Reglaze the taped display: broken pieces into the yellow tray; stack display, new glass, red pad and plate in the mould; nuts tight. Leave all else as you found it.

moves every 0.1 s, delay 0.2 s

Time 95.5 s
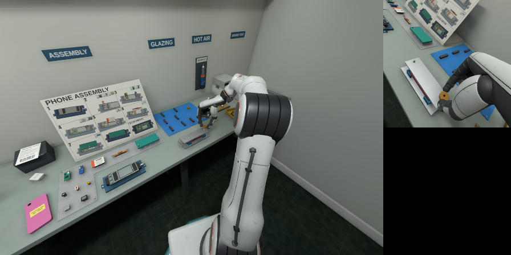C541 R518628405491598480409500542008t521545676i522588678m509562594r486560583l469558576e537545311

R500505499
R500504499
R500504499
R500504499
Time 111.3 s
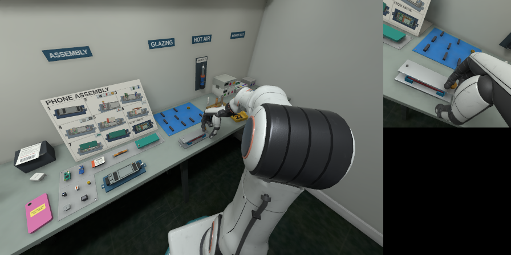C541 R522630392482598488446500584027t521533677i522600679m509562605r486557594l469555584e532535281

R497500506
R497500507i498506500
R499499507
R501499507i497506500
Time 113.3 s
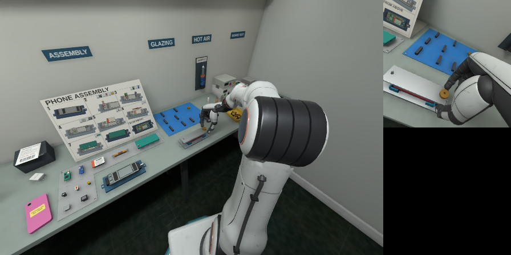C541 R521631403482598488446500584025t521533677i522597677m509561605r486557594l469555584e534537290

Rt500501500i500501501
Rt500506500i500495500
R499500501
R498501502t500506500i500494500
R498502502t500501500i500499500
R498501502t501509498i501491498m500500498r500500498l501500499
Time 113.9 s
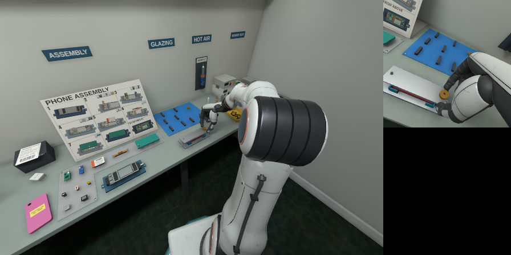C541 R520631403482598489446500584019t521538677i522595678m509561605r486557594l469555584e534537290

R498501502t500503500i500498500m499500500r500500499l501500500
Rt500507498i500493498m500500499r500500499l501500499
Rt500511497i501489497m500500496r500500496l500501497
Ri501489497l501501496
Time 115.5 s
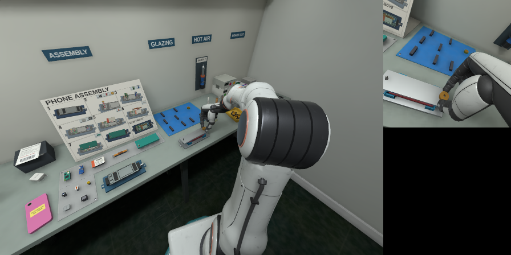C541 R519632404482598491456501590008t520545676i522586677m510563594r485560583l469559575e533536289

R500500498501516500500t506527491i503476491m500500499r500501499
R500500498501515500500
R499500499500511500500t506527490i504474490m500501498r500501498l500501499
R500499500500499500500t506528490i505473490
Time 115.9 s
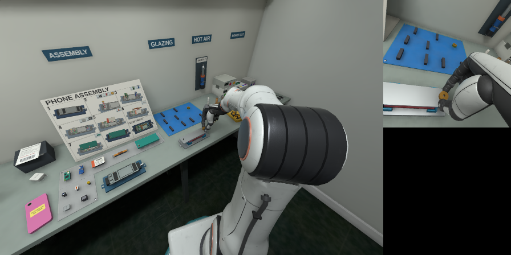C541 R520632404479598495478500598007t520546676i523585677m510563592r486560582l469558574e531535282

Rt506529489i505473489
hold
hold
hold
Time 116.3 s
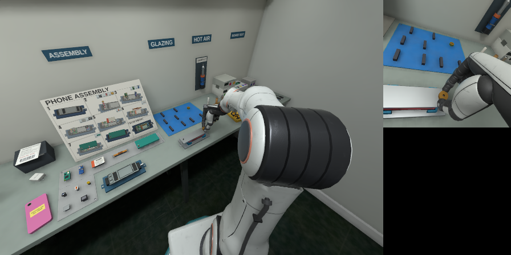C541 R519632405479598495480500598007t522546676i524585677m510564590r486561581l469559573e530535282

R498500499500505500500
R497500499501510500500
R498500498501512500500
R498500498500513500500
R498501499500514500500
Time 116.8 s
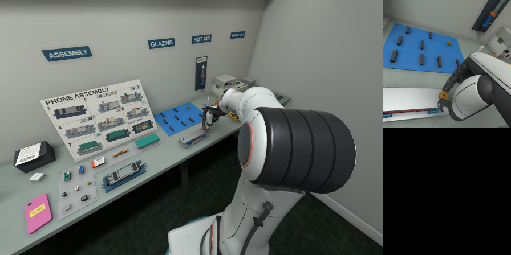C541 R518632405479598497487500599007t520546676i524585677m510564590r486561580l469559573e529535280

R499500499500513500500
R498500499500508499500t508529490i503473489m500500499r500501499l500500499
hold
hold
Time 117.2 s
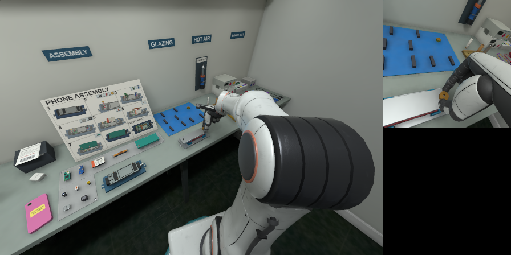C541 R520632404479598502507500600007t519546675i524585677m510564590r486561580l469559573e529534274

hold
R499500499500505501500
R499501499500510501500
R498501499500513500500
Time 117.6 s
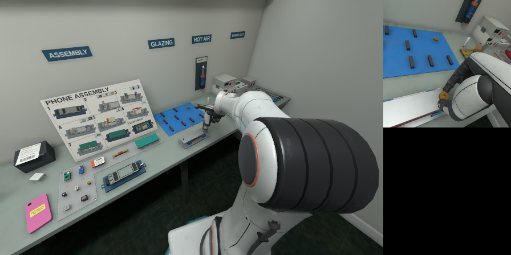C541 R519632404480598502510500600007t521546676i522585677m510564589r486562580l468559572e529534273

R498501499500514500500
R498501499500514500500
R499501499500513500500t508530489l501500500
R499501499500508499500
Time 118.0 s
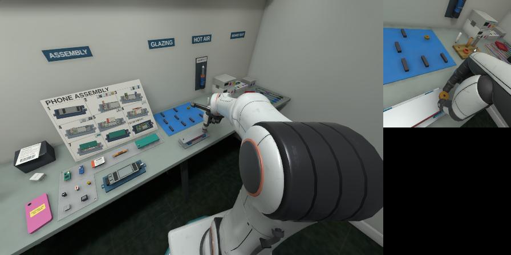C541 R519632404479598506527500596007t521546676i522585677m510564589r486562580l468559572e529534271

hold
hold
hold
R498501500499505500500
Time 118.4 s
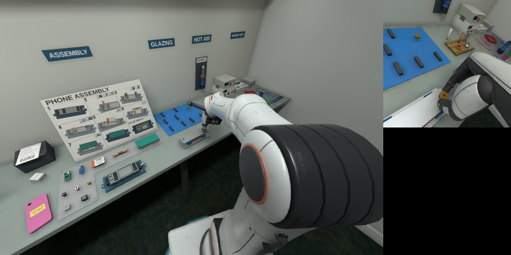C541 R520632404481598508538500592007t522546676i522585677m510564589r486562580l469559572e529534270

R498501499499510500500
R498501499500513500500
R498501499500513500500
R498501499500513500500
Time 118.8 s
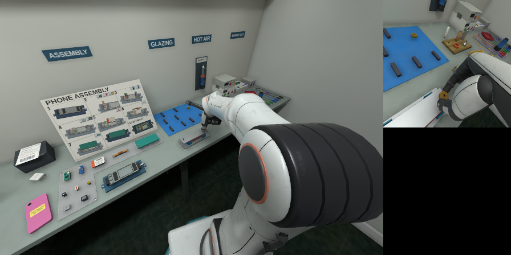C541 R520632404481598509545501589007t522546676i522585677m510564589r486562580l469559572e528534271

R498500500500513499500
R498500500500509499500
hold
hold
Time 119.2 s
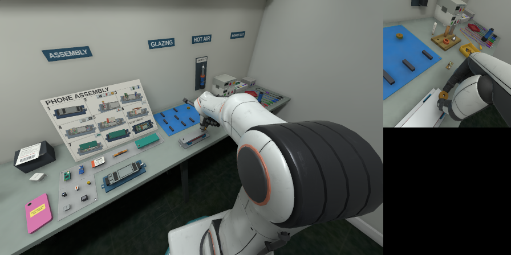C541 R519632404483598513561500579007t522546676i522585677m510564589r486562580l469559572e528534271

R500500500
hold
hold
hold
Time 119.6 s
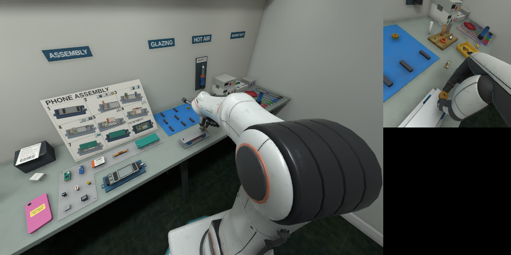C541 R520632404484598513564500577007t523546676i522585677m510564589r486562580l469559572e528534272

R500500500t504530489
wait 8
Rt502517495i503485495
Rt500502500i500498500
Rt500499500i500501500
Rt500499500i499501500
Rt501498499i500502499
Rt501498500i500502500r501500500l499500500
Rt500494500i500506500m500500503r500499502l500499502
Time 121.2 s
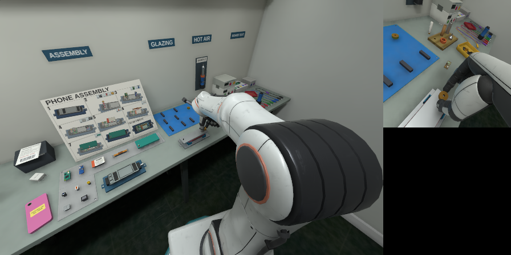C541 R520632404484598513564500577010t523544676i522587677m510564589r486562580l469559572e528534272

Rt499493501m499498509r500497508l501497507
Rt498492501i499505501m499499506r499498505l501498505
Rt498494501m499499509r500498509l501498508
R500498499t498495501m500500508r500498507l501499506
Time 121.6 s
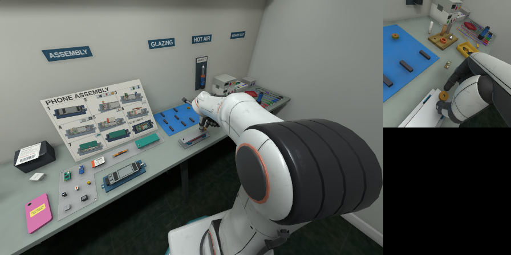C541 R520632404484598513564500577017t523539676i522593677m509562595r486559585l469557577e528534272

R499495500l501499505
R499492500t499499500r500500503
R499490500t500502500m500500502r500500501l501500501
R500491500t500503500r500500501
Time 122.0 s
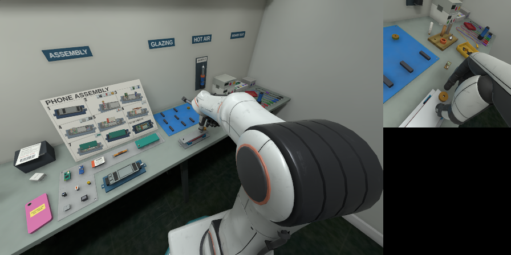C541 R519630404484598513564500577023t521534677i521596678m509562603r486557593l469555584e528534272

hold
Rt500502500
hold
hold
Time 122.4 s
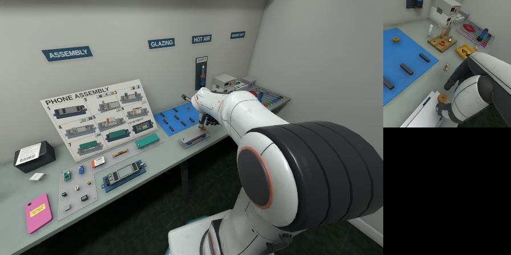C541 R519628404484598513564500577020t521537677i521595678m509562605r486557594l470555584e528534271

R500499499500496501500t500502500i500498500
R500499500500492501500
R501499500500487500500
R501500500500483500500
R501499500500482501500
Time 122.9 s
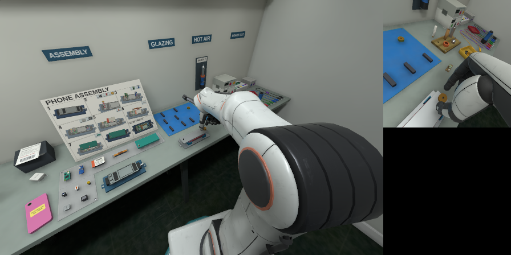C541 R519628404483598512557500582017t521539677i522594678m509562605r486557594l470555584e529534270

R501499501500482501500
R501499501500482501500
R501499501501482501500
R501499501501481501500
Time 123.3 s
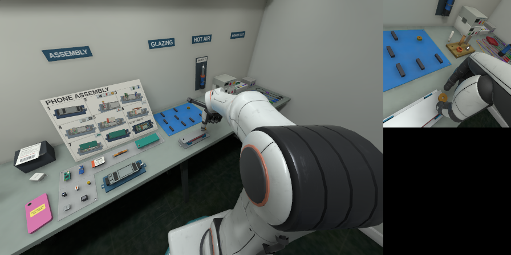C541 R519628404480598506533501595017t521539677i522594678m509562605r486557594l470555584e529534270

R501499501500481501500
R500499501500482501500
R500499500501482501500
R500499500500482501500
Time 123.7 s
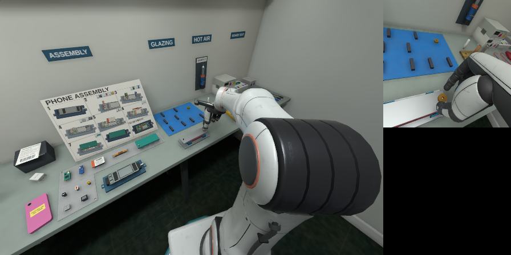C541 R519628404480598500505501600017t521539677i522594678m509562605r486557594l470555584e529534273

R500499501500482501500
R500499501500482501500
R500499500500482501500
R500500500500482501500
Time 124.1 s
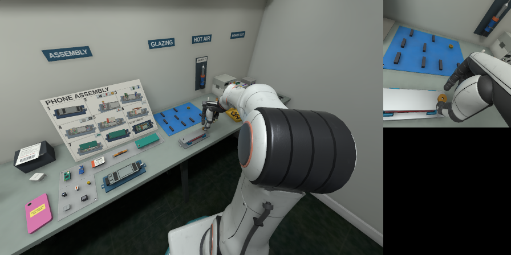C541 R519628405480598495477501597017t521539677i522594678m509562605r486557594l470555584e530534279

R500500501500482501500
R500499501500486501500
R500499500500490501500
R500500499500495500500
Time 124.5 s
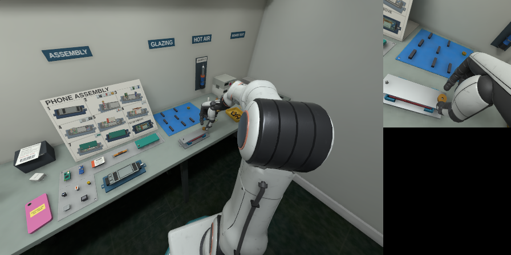C541 R519628405482598490452500588017t521539677i522594678m509562605r486557594l470555584e532536287

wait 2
R501499499
hold
R500500499
R500502499
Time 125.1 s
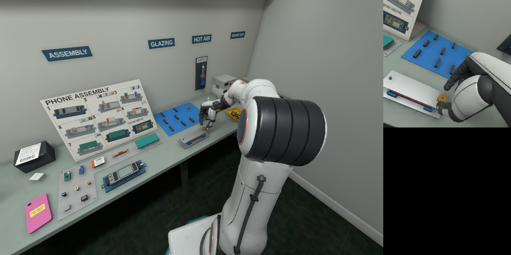C541 R519628405483598489447500585017t521539677i522594678m509562605r486557594l470555584e533537290

R500506499
R500509499
R500508499
R500505500
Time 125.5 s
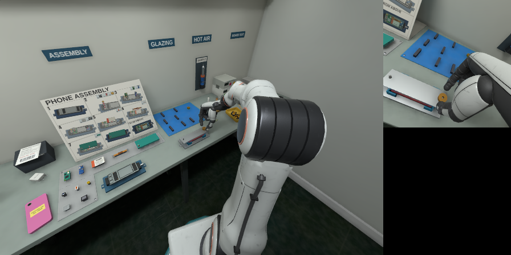C541 R519630405483598489447500585017t521539677i522594678m509562605r486557594l470555584e533537290

R500503500
hold
hold
Rt500503500i500496500
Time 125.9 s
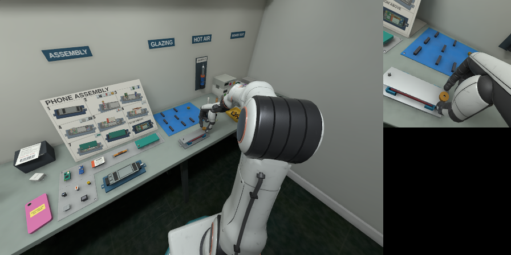C541 R519632405483598489447500585017t521539677i522594678m509562605r486557594l470555584e533537291

Rt500505500i500494500
Rt500505500i500493500
Rt500501500i501493500
Rt500502499i500497499
Rt501516496i502485495m500500498r500500498l500500499
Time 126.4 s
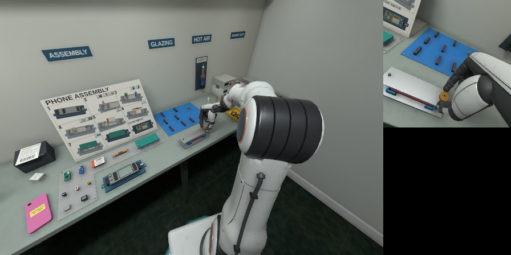C541 R519632405483598489447500585012t521542677i522589679m509562605r486557594l470555584e533537291

Rt503530490i505472489m500500495r500500496l500500496
Rt504540485i507462484r500500496l501500496
Rm500500495r500500496l501501496
R500499499500501500500m500500496r500500496l501501496
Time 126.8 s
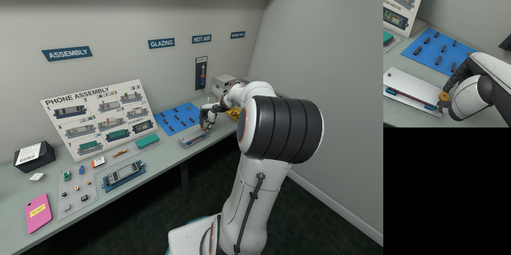C541 R519632405483598489447500585012t522542677i522588679m509562602r486557591l470556582e533537291

R500499499500504500500m500500496r500500496
R501499498500509500500m500500496r500501496l500501497
R501499498500512500500m500500496r499501496l500501497
R501499499500511500500m500500496r499501496l500501497
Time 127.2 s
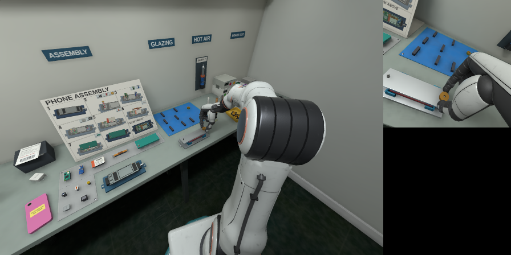C541 R519632405482598489451500587012t520542677i522588679m509562597r486557586l470557577e533537291

R500499499500499500500m500500496r499501496l500501497
hold
Rm500501497r500502498l500501498
hold
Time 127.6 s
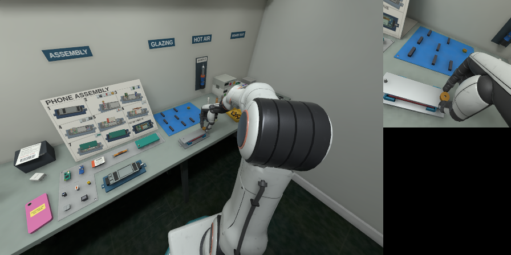C541 R519632405481598490456500590011t517543677i522589679m510562591r486558581l469558573e533536288

R501499499500501500500
Rt507538486m500501499r500502499
Rt507533489i505467487m500500502r500501501l500500502
Rt505518495i502483494m500497505r500499506l501498505
Rt504503499i500498498m499498513r500497512l501497509
Rt505499500i500502499m499499513r500498507l501498506
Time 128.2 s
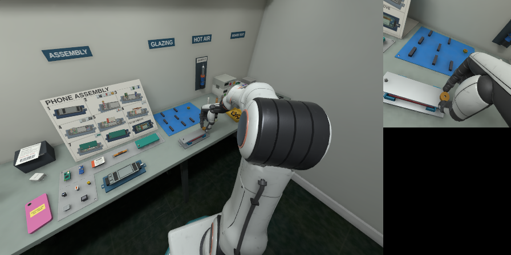C541 R519632404481598490456500590012t517543677i522589679m510563590r486561580l469559573e533536288

hold
R500499500t503499500i499501500r500500503l500500502
R500499500m500501502
R501498499t500499500l500500502
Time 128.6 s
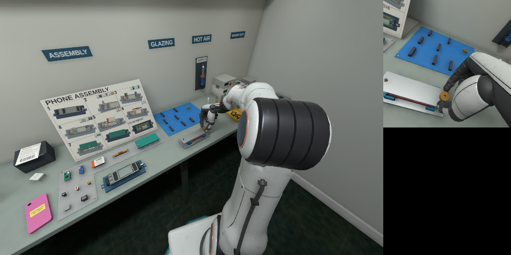C541 R519632404481598490456500590013t522542677i522591678m509561603r486558589l469556580e533536288

R502498499t499500500r500499502l501500502
Ri500499500m500500501l501500502
Ri501499500m499500501
R500499499l500499501
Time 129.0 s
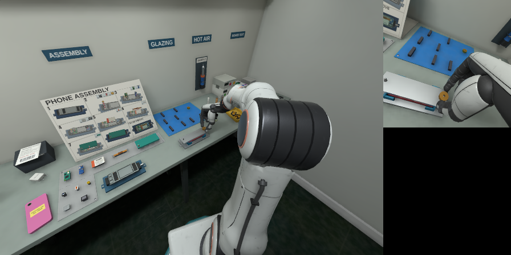C541 R519631405481598490456500590014t522541677i521592678m509562605r486557593l470556583e533536288

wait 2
Rt500501500i500498500
R499500499t500505500i500495500
Ri501495500
Rt500505500i501494500
Rt500502499i500497499
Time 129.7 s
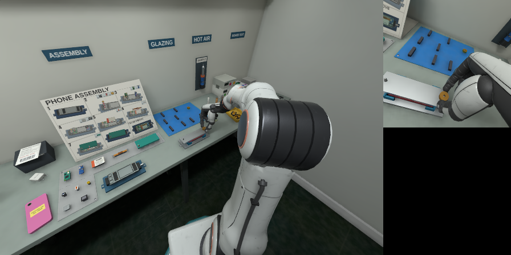C541 R519631404481598490456500590011t521543677i523588678m508562605r486557594l470555584e533536288

Rt501514496i501486495m500500497r500501498l501501498
Rt503526491i504475490m500500495r500500496l501501496
Rt503533488i505469487r500500496
Rm501500495r500500496l501501496
R500499499501501500500t504531489m501500496r500500496l501501497
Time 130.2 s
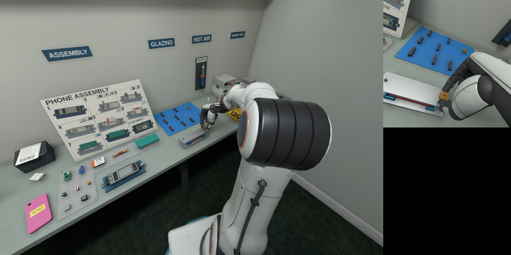C541 R519632404481598490456501590007t521546676i524585678m508562602r486557591l470556582e533536288

R500499499501503500500m501500496r499500496l501501497
R500499499501508500500t506530489m500500496r499501496l500501497
R500499499500513500500t507530489m500500496r500501496l500500497
R500499499500516500500t508530489m500500496r500501496l500501497
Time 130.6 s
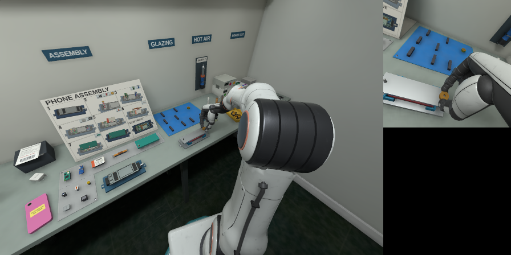C541 R519632404481598491460500592005t519547676i527585678m509562597r486557586l470557577e532536287

R500499499500518499500t509530489m500500496r500501496l500501497
R500499499501519499500
R500499498501519499500t510530489m500501497r499502498l500501498
R500499498500518499500
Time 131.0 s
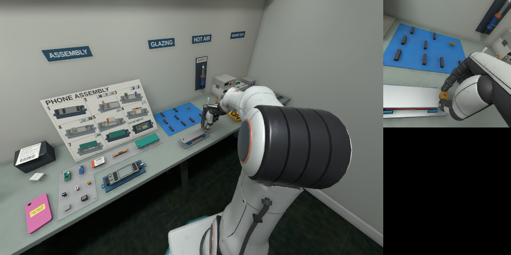C541 R519632404479598496484501599005t518547676i527585678m509562591r486558581l469559574e531535281

R500500499500518499500
R500499499500518499500t510530489m500501499r500502499
R500499498500518499500
R500500498500517499500
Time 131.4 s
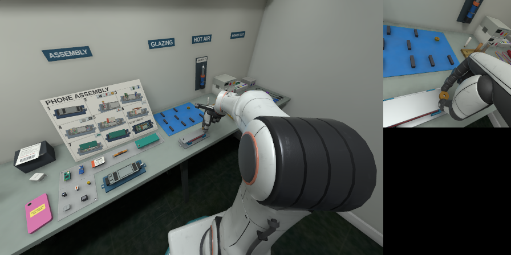C541 R520632404479598502512501599006t519547676i527585678m509563589r486560580l469559572e529534274

R500500499500517499500t511530489
R500500499500518499500
R499500498500519499500
R499499499500519499500
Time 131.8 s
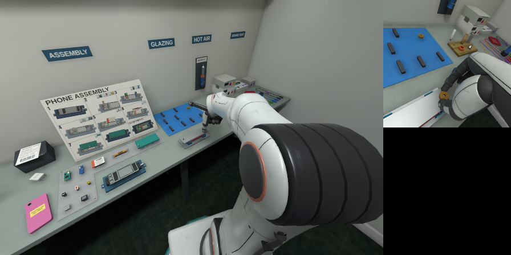C541 R519632404480598507537500593006t520547676i527585678m509564589r486561579l469559572e529534271

R500499499500519499500t512530489
R500499499500519499500
R499499499500518499500
R499499499500519499500
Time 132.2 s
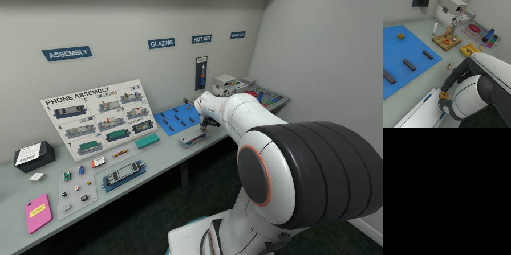C541 R519632404483598513561500579006t520547676i528585678m509564589r486561579l469559572e528534271

R500499500500519499500t513530489
R500499500500514499500
R500499500499507500500
Rt515531488
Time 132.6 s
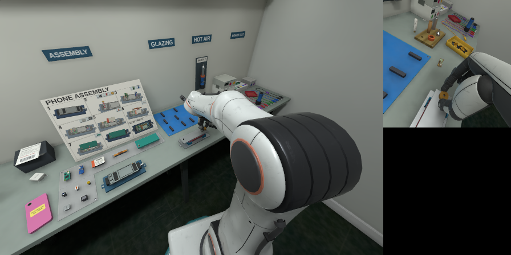C541 R519631404487598517580500560006t520547676i528585678m509564589r486561579l469559572e527534275

R500499500500500500500
hold
hold
hold
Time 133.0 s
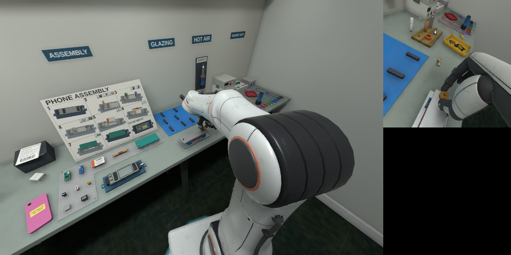C541 R519632404488598517581500558006t520547676i528585678m509564589r486561579l469559572e527534276

Rt516531488i500469487
hold
R501499500500504500500
R501500500500508500500t512531488i503471488
R500500500500510500500
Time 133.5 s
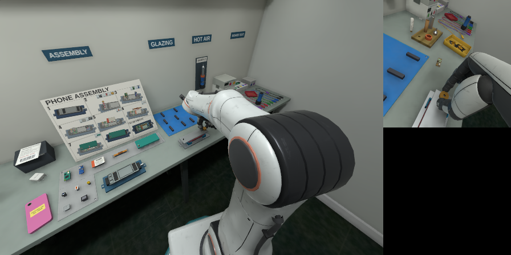C541 R519631404488598517582500558007t525547676i523585678m509564588r486561579l469559572e527534276

R500499500499511500500t508531488i505472489
R500501497499512500500t489516494i506471488
R497499496499512499500t488504500i505473489
R497499496499508499500t489503500
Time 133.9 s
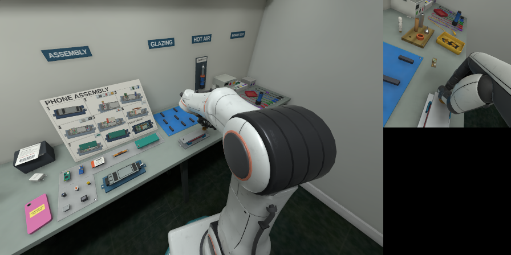C541 R519632405490598519589500546000t536573666i523580676m509564588r486561579l469559572e525535280

Rt488504499i501472488
R498500496t490505498
Ri504471488
Rt493505498i501471487
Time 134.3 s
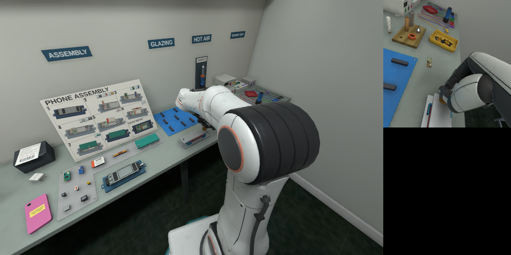C541 R519632405493598520593499537000t536573668i526580677m509564588r486561579l469559572e524535284

R497497497t492500501i502477490m500499503r500500502l501499502
R498494496t489485506i501493497m500499507r500496504l501499504
R499489496t487471508i499509500m500498513r500497507l501499507
R500487497500499501500t487468508i497513501m500499508r500497511l501497510
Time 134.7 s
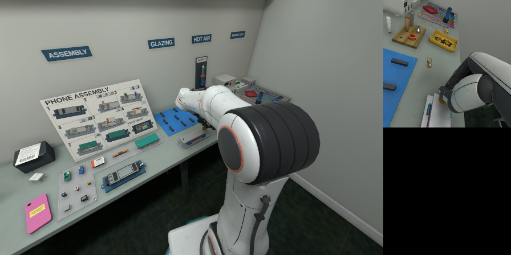C541 R519631405493598520593499537000t534572668i524580678m509563590r486561580l469559573e524535284

R501490499500495501500m500500503r500499509
R502496500500490500500m500500503r500500506
R501499500500486500500i500502500l500500502
R501500499500483500500l500500501
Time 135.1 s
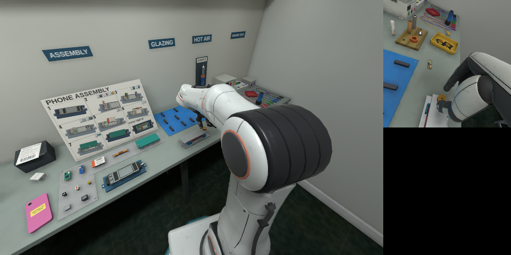C541 R520627404491598519591500541015t522541677i521592678m509562600r486557592l470556583e525535280

R501499499500483500500m499500503r500500501
R501499499500483500500
R500499500500482501500
R500500500500482501500
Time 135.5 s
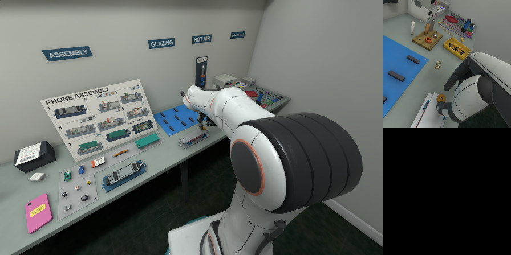C541 R520627404487598516578500562017t521539677i522593678m509561604r486557594l470556585e527534275

R501500499500483501500
R501500499500483501500
R500499500501482500500
R500499500501482500500
